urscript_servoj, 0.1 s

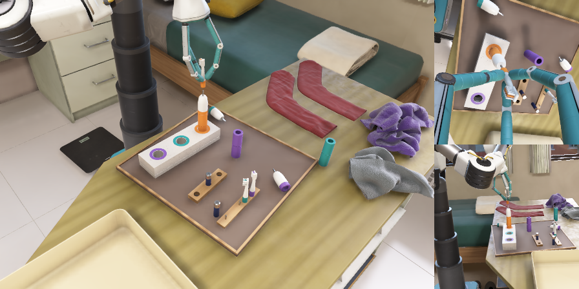R joints 54 34 -68 124 -127 101 -94, 382 -30 219, 21 5 -98, 97 -15 20, 6, tips 0 -9 198, 8 5 198, -8 5 199. Torso joints 533. Camera 961 -552 690, -52 53 -67, 69 73 4
servoj([0.9342, 0.5927, -1.1830, 2.1661, -2.2164, 1.7583, -1.6361])
rq_move(246)
set_thumb([0.000, -0.009, 0.198])
set_index([0.008, 0.005, 0.198])
set_middle([-0.008, 0.005, 0.199])
set_torso([0.533])

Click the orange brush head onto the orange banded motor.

servoj([0.9388, 0.5852, -1.2014, 2.1489, -2.2234, 1.7536, -1.6721])
rq_move(255)
set_thumb([0.000, 0.000, 0.195])
set_index([-0.006, -0.003, 0.193])
set_middle([0.006, -0.003, 0.193])
